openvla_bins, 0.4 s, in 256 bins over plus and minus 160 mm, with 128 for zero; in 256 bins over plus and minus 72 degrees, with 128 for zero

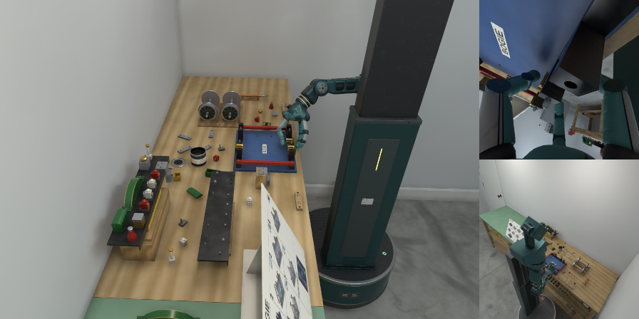R 215 -63 1500, -12 99 2, 99 12 -2, 66, tips 0 -44 153, 35 20 153, -35 20 152. Base. Camera 854, 1 -81 -58

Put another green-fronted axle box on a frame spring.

128 122 123 128 128 128 111 128 129 128 128 128 128 128 128 128 128 128 128
